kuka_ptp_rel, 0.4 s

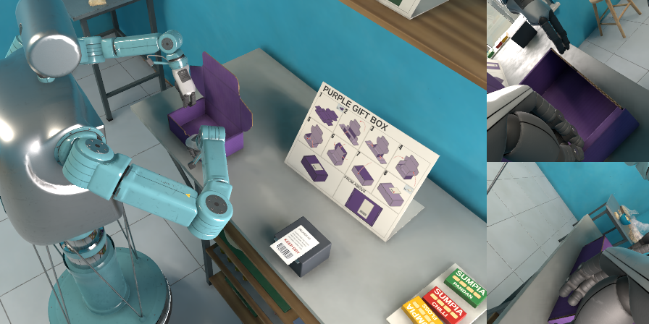R joints 61 42 -75 110 75 -54 -38, 416 -81 864, 17 0 -98, -9 100 -1, 36, tips 15 21 125, 21 72 125, 4 72 126. L joints 55 36 -49 90 78 -81 -50, 491 164 888, 3 13 -99, -3 99 13, 0, tips 15 -41 124, 22 -50 125, 4 -49 125. Torso joints 313. Base. Camera -55 -1107 2091, 35 57 -74, 85 -53 -1

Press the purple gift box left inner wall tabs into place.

R: PTP_REL {A1 0.05, A2 -0.07, A3 0.02, A4 -0.17, A5 0.13, A6 -0.04, A7 -0.12}
R: GRIP(36.4)
L: PTP_REL {A1 0.16, A2 -0.12, A3 -0.92, A4 -0.34, A5 -1.77, A6 -0.08, A7 0.39}
